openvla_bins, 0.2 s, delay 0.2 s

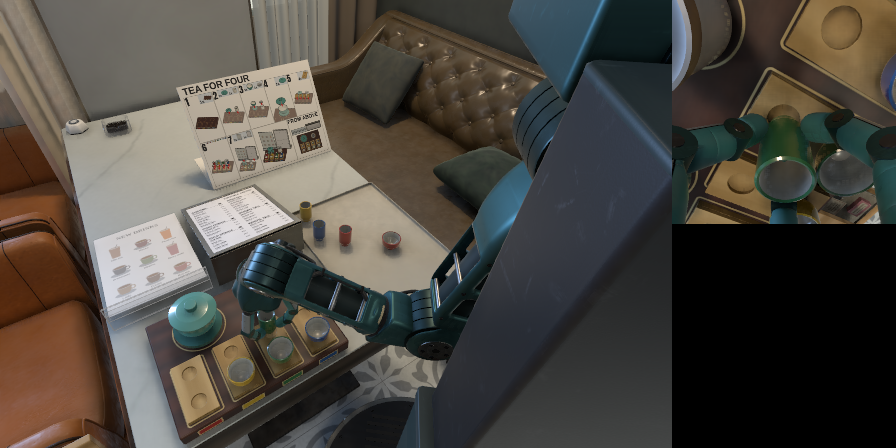R -132 190 737, -1 72 69, 54 59 -60, 27, tips 0 -21 152, 19 11 152, -20 12 152. Base. Camera 726, 2 -72 -69

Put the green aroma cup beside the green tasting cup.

128 133 133 128 128 128 22 128 128 129 128 129 128 128 128 128 128 128 128
